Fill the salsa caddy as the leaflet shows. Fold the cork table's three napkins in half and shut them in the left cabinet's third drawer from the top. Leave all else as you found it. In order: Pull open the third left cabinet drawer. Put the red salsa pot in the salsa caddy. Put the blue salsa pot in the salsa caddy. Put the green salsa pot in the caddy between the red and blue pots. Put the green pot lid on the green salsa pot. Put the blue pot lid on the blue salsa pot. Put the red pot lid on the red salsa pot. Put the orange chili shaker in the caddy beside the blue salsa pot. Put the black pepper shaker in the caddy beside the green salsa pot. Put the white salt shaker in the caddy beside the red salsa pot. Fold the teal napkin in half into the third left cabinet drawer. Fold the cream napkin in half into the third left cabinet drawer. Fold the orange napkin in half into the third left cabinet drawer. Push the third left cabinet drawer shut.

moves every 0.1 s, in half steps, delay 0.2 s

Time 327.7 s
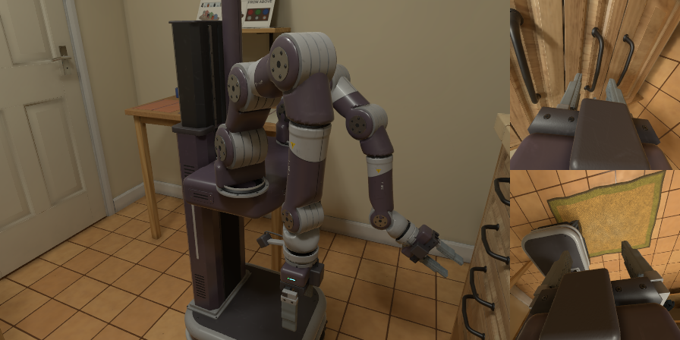C522 R523640392500600500456500410094e520513396 L636657446578550462455587522047e577561482

hold
hold
L507504497
Re502500499 L515512494e502520506
L524518491
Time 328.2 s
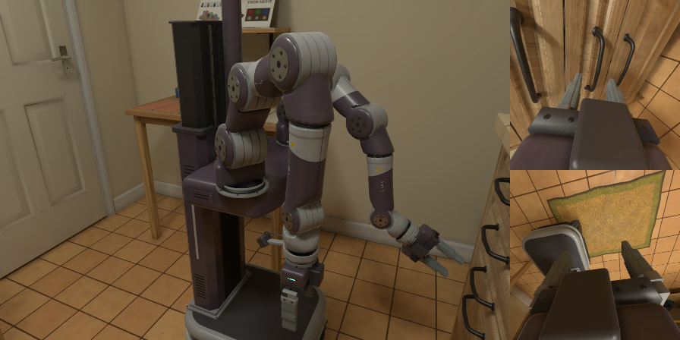C522 R523640392500600500456500410094e520513396 L636657446578550462455587522047e577561483

L530522489
L534524487502500499500
L533524490
L532522488
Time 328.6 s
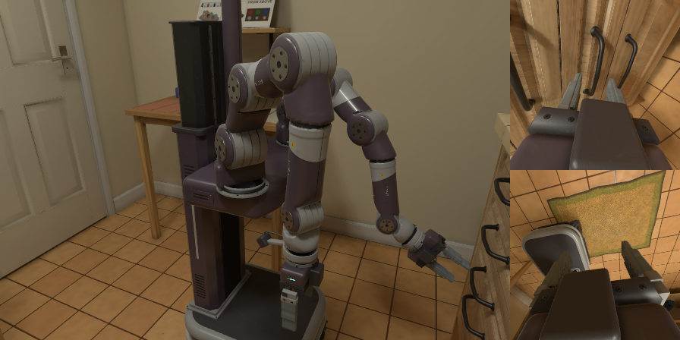C522 R523640392500600500456500410094e520513396 L641661444578550462455587522047e578567483

L532522488
Re502500499 L524518491e499538513
L518512496
L508504499
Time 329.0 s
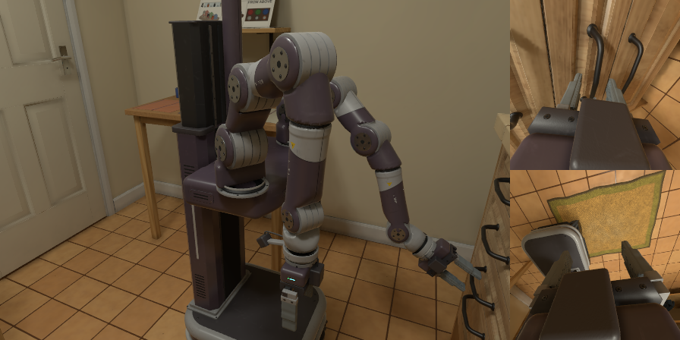C522 R523640392500600500456500410094e520513396 L648666441578550462455587522047e581574483

hold
hold
L498498501
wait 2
L498498501
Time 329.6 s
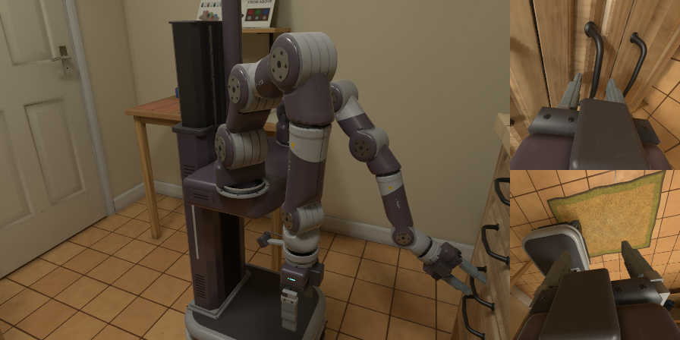C522 R523640392500600500456500410094e520513396 L650668440578550462455586522047e581578485

hold
L498498501
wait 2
L500498500500500500460
L500498500500500500460
L498498501500500500471
hold
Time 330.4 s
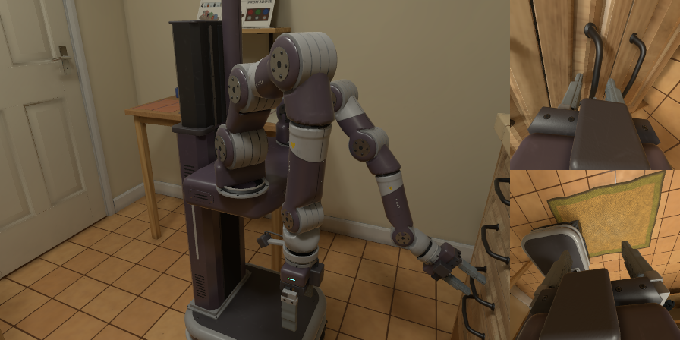C522 R523640392500600500456500410094e520513396 L650668440578550462455586522029e581578485

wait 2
L493500505
L486500507500502500500
L475500514
L461500521
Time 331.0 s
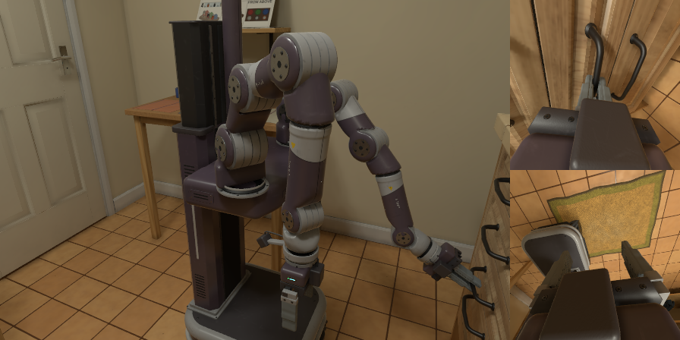C522 R523640392500600500456500410094e520513396 L650668440578550462455587522011e581578484

L448500526
L439504531
L443504530
L460506524
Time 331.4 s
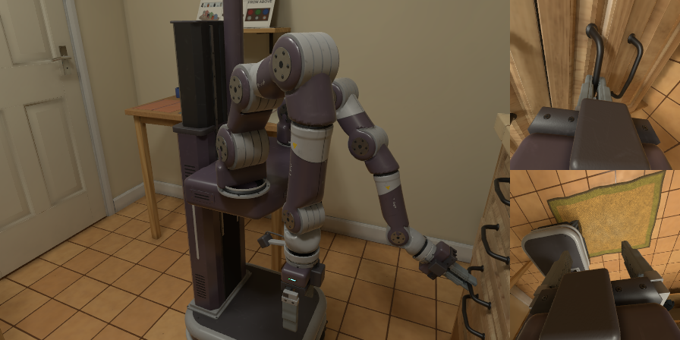C522 R523640392500600500456500410094e520513396 L646667441579549462456587521012e579576485

L466504519503502503500
L463504522
L460504524
L460504524
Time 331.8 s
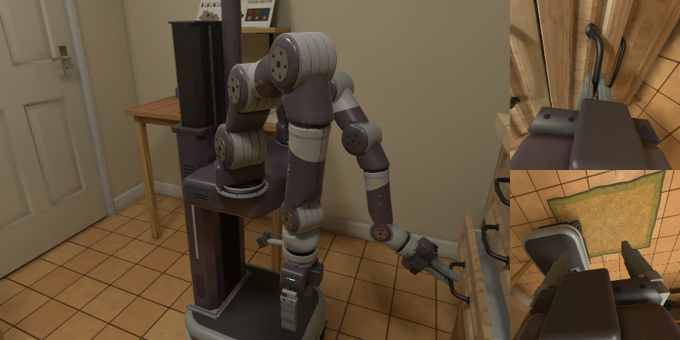C522 R523640392500600500456500410094e520513396 L636667446578550461455587521011e575573485

L460504524503500503500
L462504525
L462504525
L460504525
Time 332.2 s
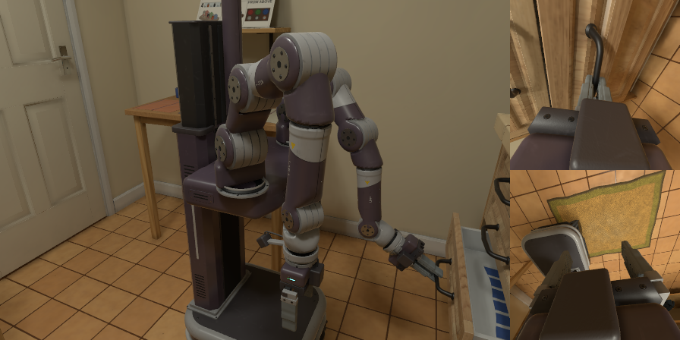C522 R523640392500600500456500410094e520513396 L628667450577550461454586522011e572571485

L460504525
L460502525
L466502523
L474502521
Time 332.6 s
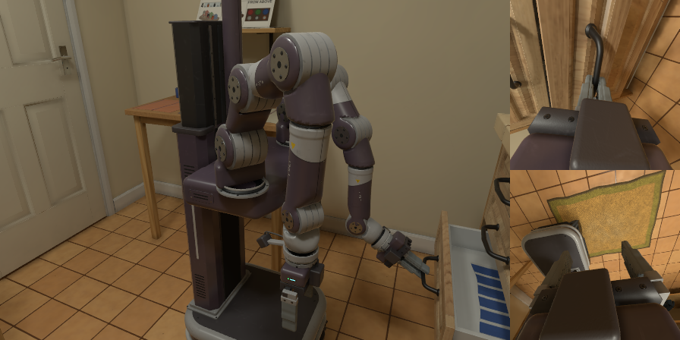C522 R523640392500600500456500410094e520513396 L620667454577551461454586522011e567570487

L485502516
hold
hold
L497502510
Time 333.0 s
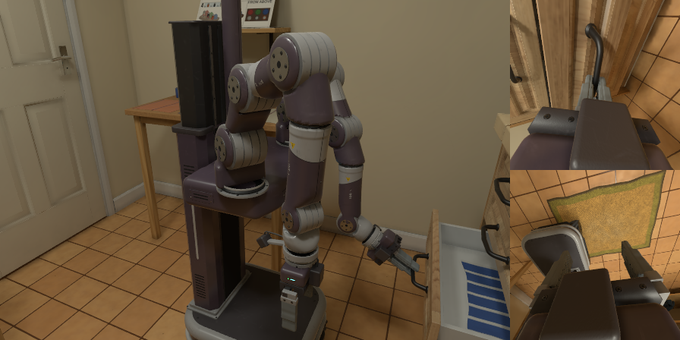C522 R523640392500600500456500410094e520513396 L615667456577551461454586522011e562570490

hold
Re502500499 Le495502508
L501502508 B499500500
L503502507 B498500500
L507502506 B496500500
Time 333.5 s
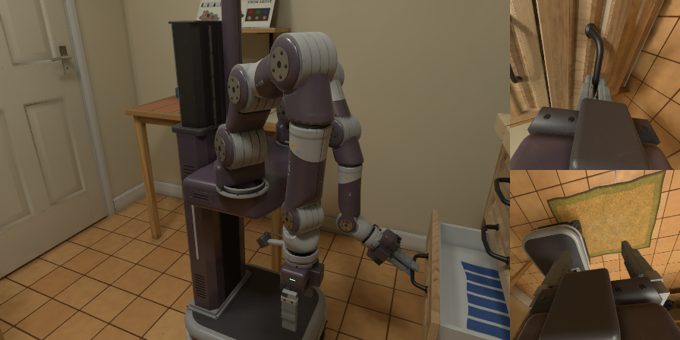C522 R523640392500600500456500410094e521513396 L615667456577551461454586522011e562570490

L508502505 B495500500
L512502504 B493500500
L513502501 B492500500
L515502501 B491500500
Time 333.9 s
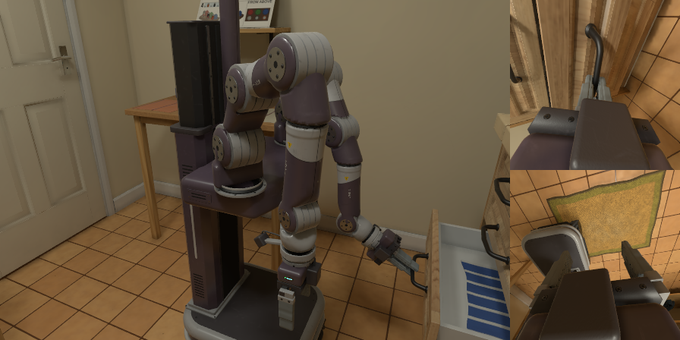C522 R521640393500600500456500410094e519513397 L615667456577551461454586522011e561570491

L517502500 B490500500
L519502499 B489500500
L521502499 B488500500
L523502498 B488500500
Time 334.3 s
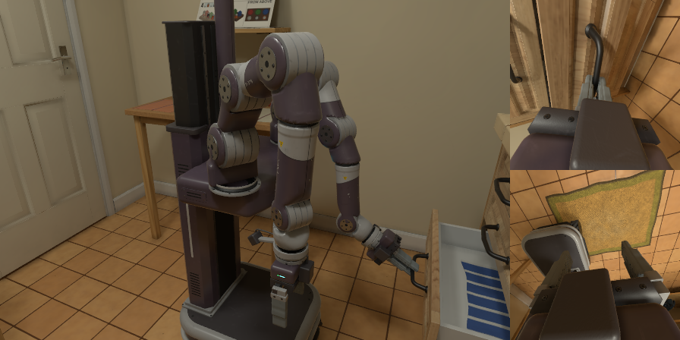C522 R517640394500600500456500410094e516513398 L615667456577551461454586522011e560571493

L525502497 B487500500
L526502497 B485500500
L528502496 B484500500
L528502496 B484500500
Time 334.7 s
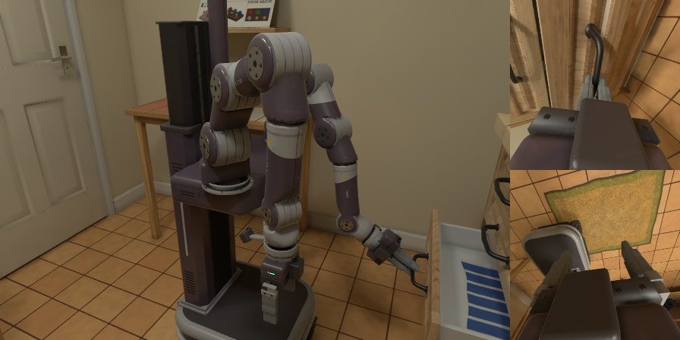C522 R513640397500600500456500410094e511513401 L615667456577551461454586522011e557572495

L530502495 B484500500
L530502495 B484500500
L532500494 B483500500
L532500494 B483500500
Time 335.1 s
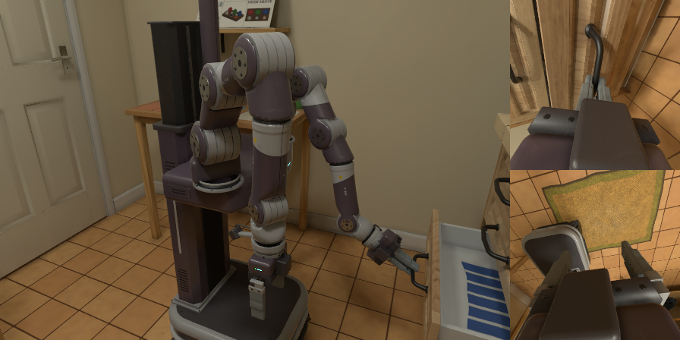C522 R506640400500600500456500410094e505513404 L615667456577551461454586522011e554573498

L532500494 B482500501
L533500496 B483500501
L533500496 B483500500
L532500499 B483500500
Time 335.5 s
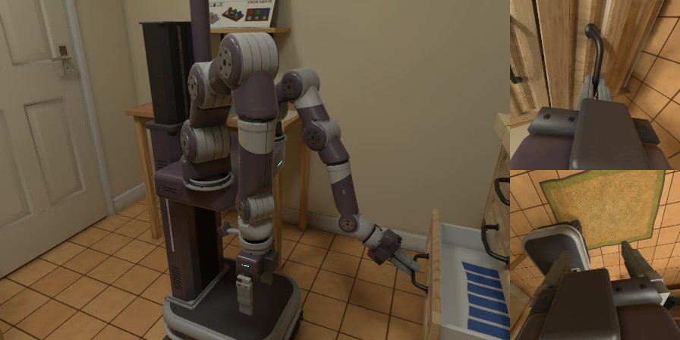C522 R500640403500600500456500410094e499513407 L615667456576551461454586522011e550575500

L533500496 B483500500
L531500497 B483500500
L530500500 B484500500
L528500500 B484500500
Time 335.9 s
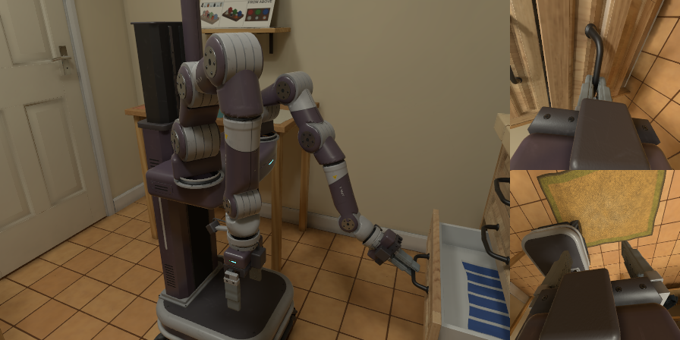C522 R493640406500600500456500410094e492513410 L615667456576551461454586522011e547577503

L526500501 B485500500
L526500501 B486500500
L524500502504498500500 B487500501
L522500502 B488500501
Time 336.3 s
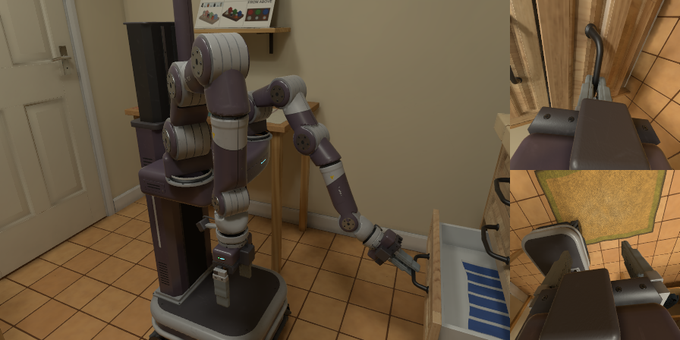C522 R487640409500600500456500410094e486513413 L615667456576551461454586522011e543580505

L520500503 B489500500
L519500506 B490500500
L517500506 B491500500
L515498507 B492500500
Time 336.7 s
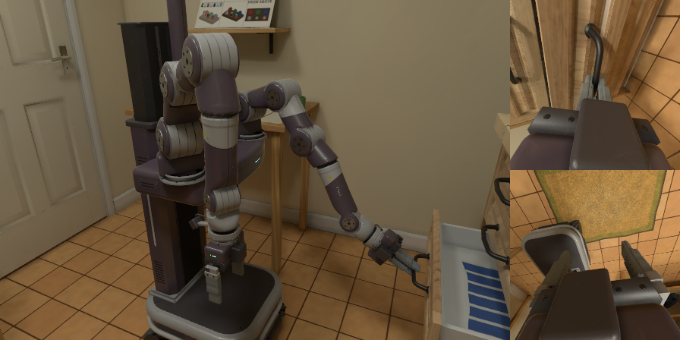C522 R483640411500600500456500410094e482513415 L616667456576552461454586523011e541582506

L512498508 B493500500
L510498509 B494500500
L508498510 B495500500
hold
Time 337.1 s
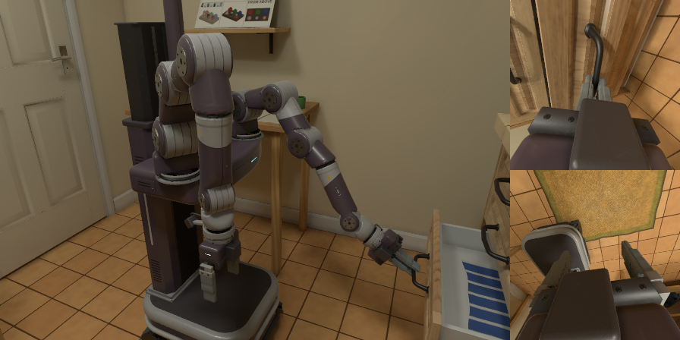C522 R480640412500600500456500410094e478513417 L615668456576552461453586523011e539583508

L502498512 B498500500
hold
hold
hold
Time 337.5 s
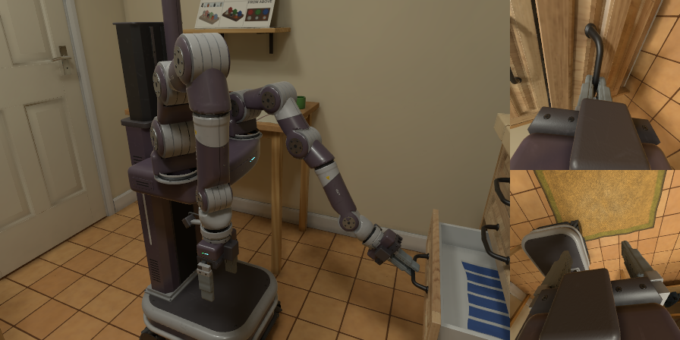C522 R479640413500600500456500410094e477513417 L615668456576552461453585523011e538584508

L499498503500500500500
L495498504
L491498505
L488498509
L486498509
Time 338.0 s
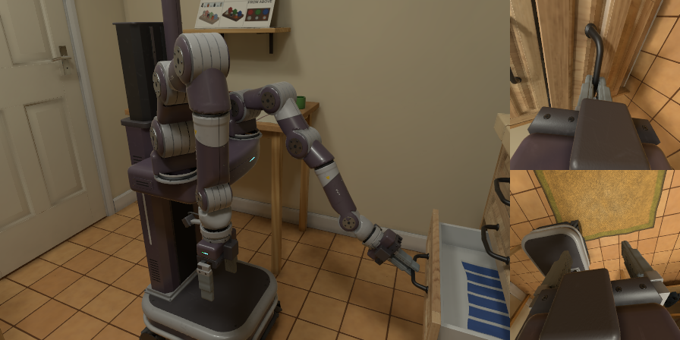C522 R479640413500600500456500410094e477513417 L615668456576552461453585522011e538584508

L486498509
L488498509
L490498508
L488498509
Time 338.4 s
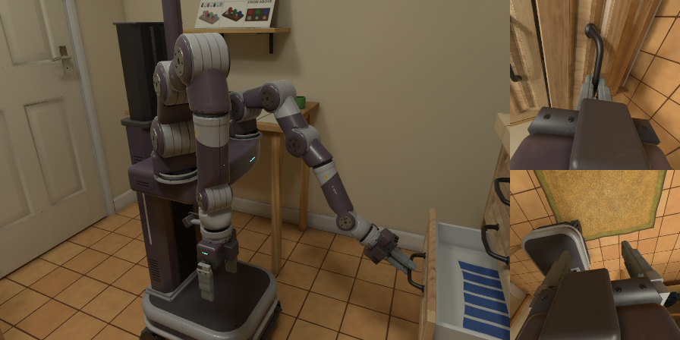C522 R479640413500600500456500410094e477513417 L613668457576552461453586522011e537583508

L486498509
L488498509
L488498507
L488498509
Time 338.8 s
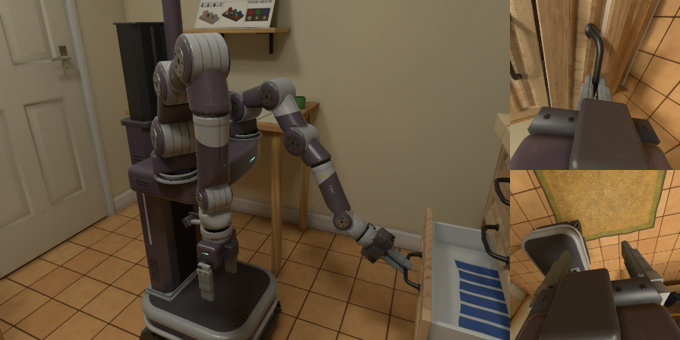C522 R479640413500600500456500410094e477513417 L610667458576552461453586522011e536581509

L486498509
L488498509
L488498507
L488498507
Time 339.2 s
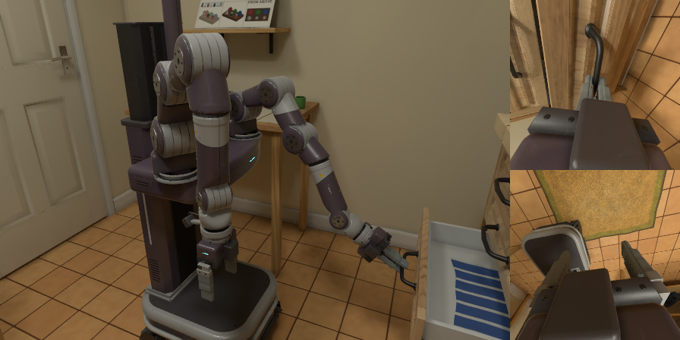C522 R479640413500600500456500410094e477513417 L608667459576552461453586522011e535580509

L488498507
L488498509
L488498509
L488498509
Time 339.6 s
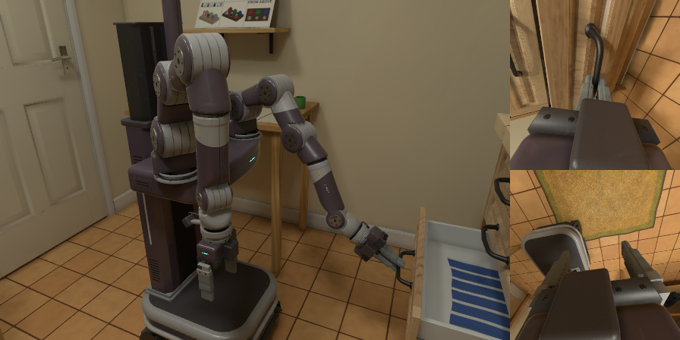C522 R479640413500600500456500410094e477513417 L606667460576552461453586522011e534579509

L488498509
L486500509500500500500
L488500509
L488500509
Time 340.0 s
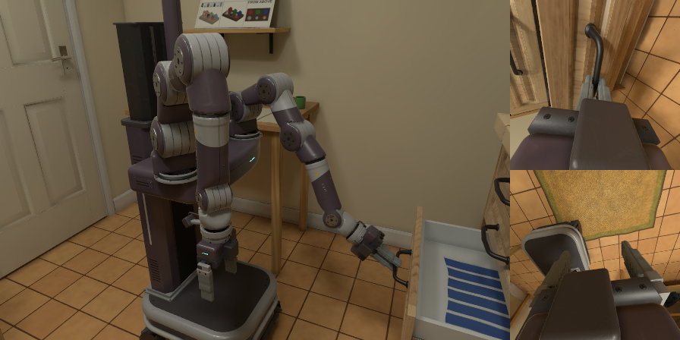C522 R479640413500600500456500410094e477513417 L604667461576552461453586522011e533579510

L488500509
L486500509
L486500509
L486500509
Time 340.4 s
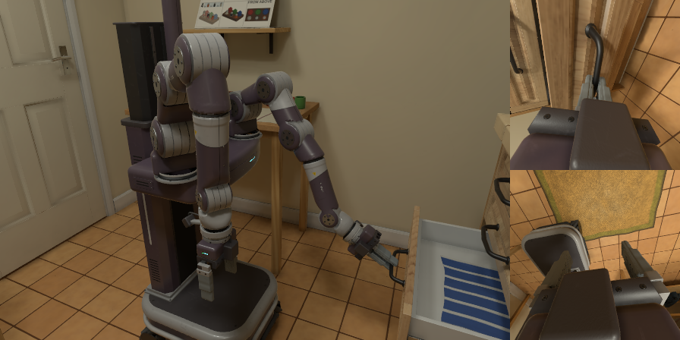C522 R479640413500600500456500410094e477513417 L602667462576552461453586522011e532578510

L488500509
L486500509
L486500509
L488500509
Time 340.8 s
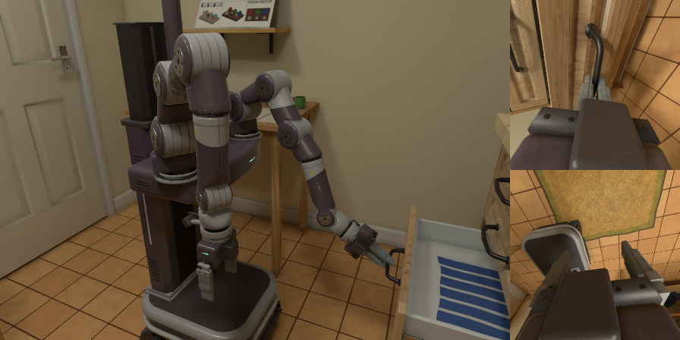C522 R479640413500600500456500410094e477513417 L599667463576551461453586522011e531577510

L488500509
L486500509
L486500509
L488500509
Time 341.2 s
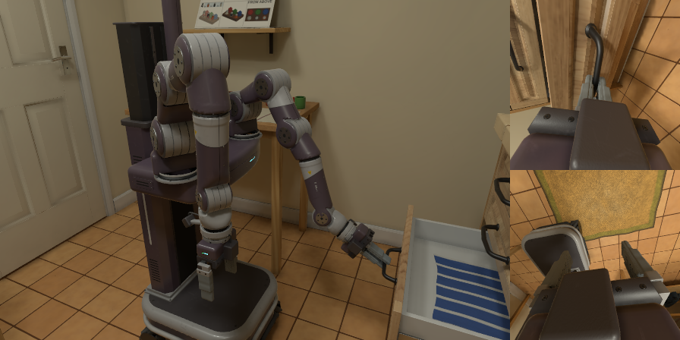C522 R479640413500600500456500410094e477513417 L597667465576551461453586522011e530576510

L486500509
L486500509
L486500509
L488500509
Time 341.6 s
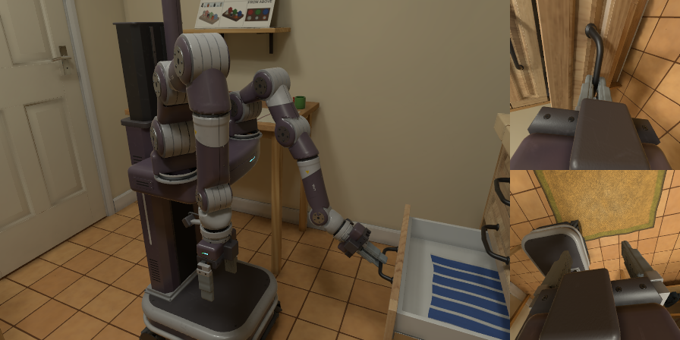C522 R479640413500600500456500410094e477513417 L595667466576551461453586522011e529575511

L486500509
L486500509
L486500509
L488500509
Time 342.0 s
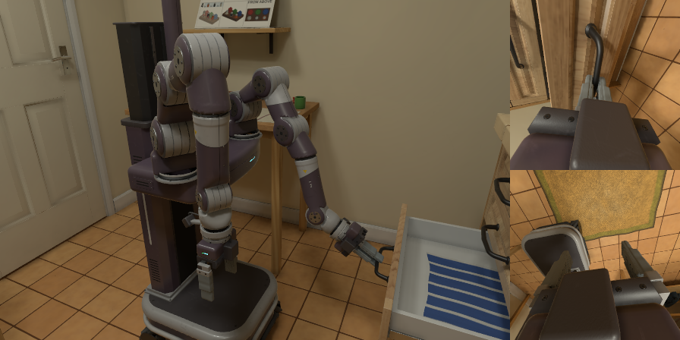C522 R479640413500600500456500410094e477513417 L593667467576551461453586522011e528575511

L488500509
L486500509
L486500509
L486500509
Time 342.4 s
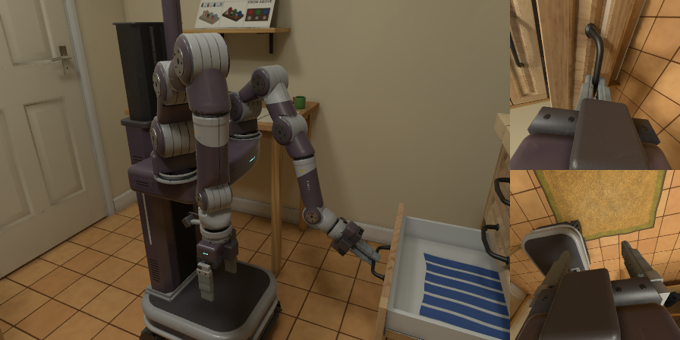C522 R479640413500600500456500410094e477513417 L590667468576551461454586522011e527574511

L488500509
L486500509
L486500509
L486500509
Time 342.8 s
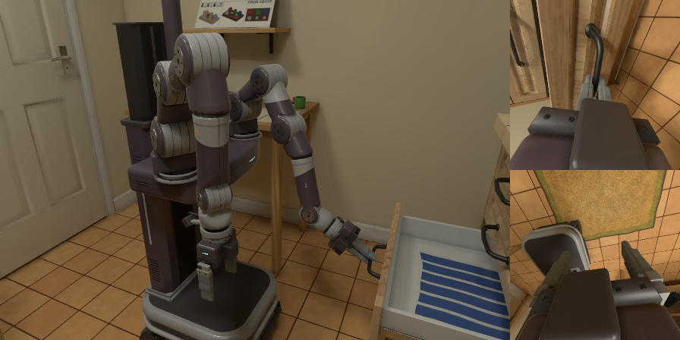C522 R479640413500600500456500410094e477513417 L588667469576551461454586522011e526573511

L486500509
L488500509
L488500509
L486500509
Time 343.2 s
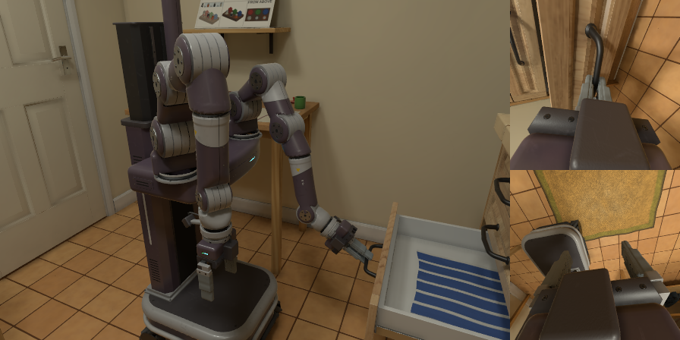C522 R479640413500600500456500410094e477513417 L586667470576551461454586522011e525573511

L486502509
L486502509
L486502509
L485502510
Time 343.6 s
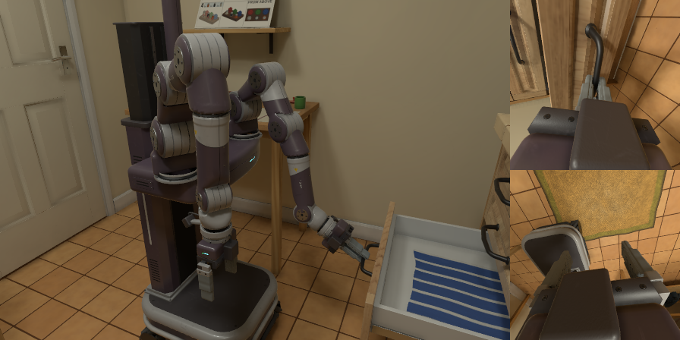C522 R479640413500600500456500410094e477513417 L584667471576551461454586522011e524572511

L486502509
L486502509
L486502509
L486502509
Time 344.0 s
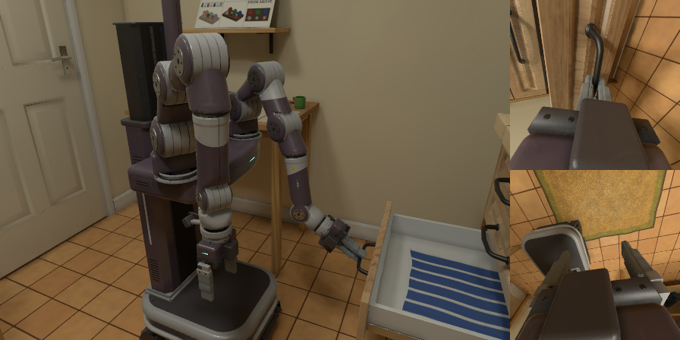C522 R479640413500600500456500410094e477513417 L581667472576551461454586522011e523572512

L486502509
L486502509
L485502510
L486502509
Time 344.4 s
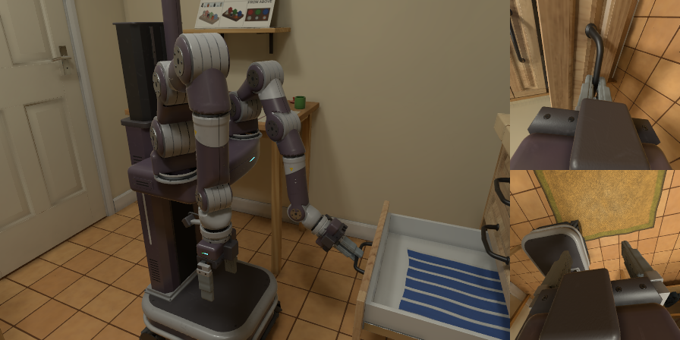C522 R479640413500600500456500410094e477513417 L579667473577551461454586522011e522571512

L486502509
L486502509
L485502510
L486502509
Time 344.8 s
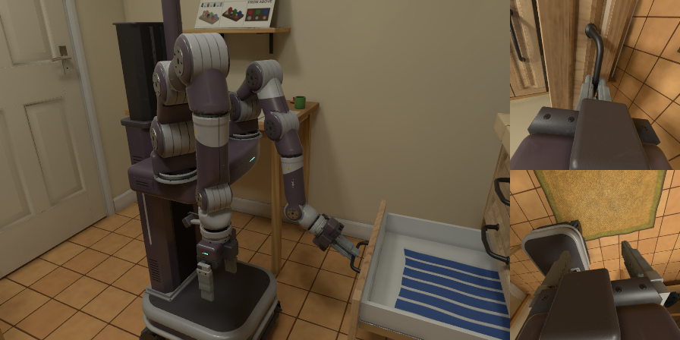C522 R479640413500600500456500410094e477513417 L577667474577551461454586522011e521571512

L486502509
L486502509
L486502509
L490502508
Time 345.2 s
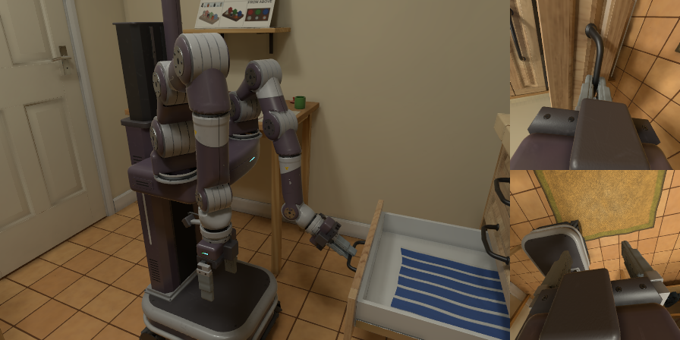C522 R479640413500600500456500410094e477513417 L575667475577551461454586522011e520571512

hold
hold
L501498502500500500500
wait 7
L501498502500500500532
hold
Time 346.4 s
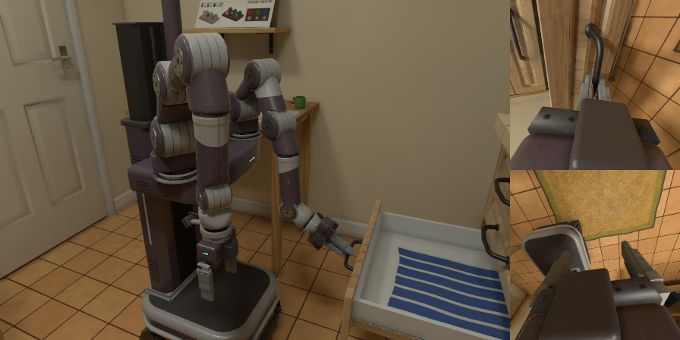C522 R479640413500600500456500410094e477513417 L573667476577551461454586522011e519570512

hold
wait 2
L498498501
hold
hold
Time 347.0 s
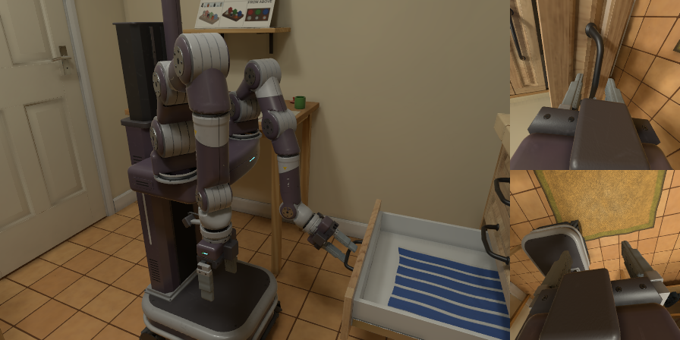C522 R479640413500600500456500410094e477513417 L573667476576551461454586522043e519570512

hold
L491496505
L483492511501500502500
L479486512501500504500
L484490508
hold
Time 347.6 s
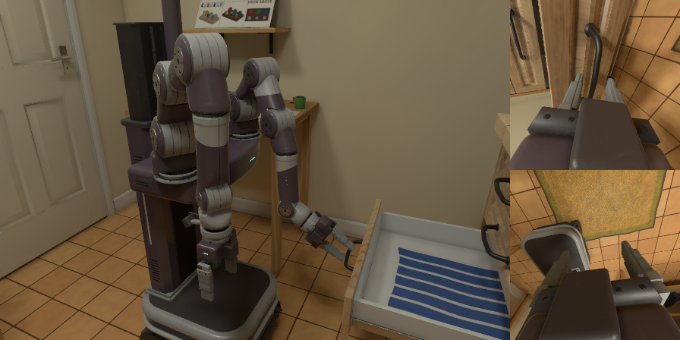C522 R479640413500600500456500410094e477513417 L571666478576552461453585523043e518569512

hold
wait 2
R499494503 L501494502
R499486503e500488500 L501486502e504486494
R498474501e501476497 L498474501e502474495
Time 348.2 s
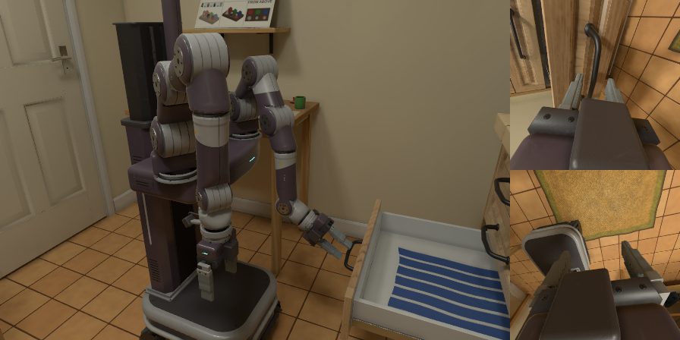C522 R479640413500600500456500410094e477513417 L570665478576553461452585523043e517567512

R500462500e501464497 L498462501e501464497
R501452502e499454503 L498452501e500454500
R501442502e496444508 L501442502e499444503
R499444503e496446506 L501444502e499446503
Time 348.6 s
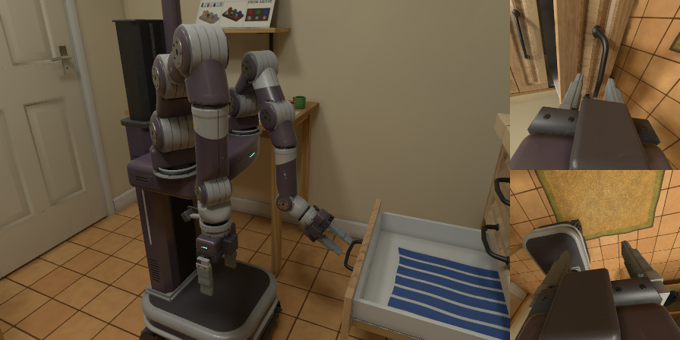C522 R479635413500600500456500410094e477508417 L569660478576553461452585523043e518562512

R499450503e498454501 L501450502e500454500
R498452501e500454500 L499454503e499456498
R500454500e501454497 L498454501e499456498
R501456502e501458497 L498454501e499456498
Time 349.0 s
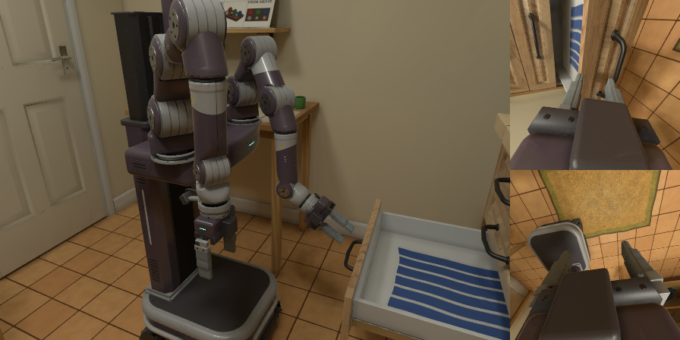C522 R479624413500600500456500410094e476497419 L570649478576553461452585523043e517551512

R499454503e500456500 L501454502e500456500
R499454503e500456500 L501454502e500456500
R499454503e500456500 L500454500e500458500
R500454500e500456500 L498456501e500458500
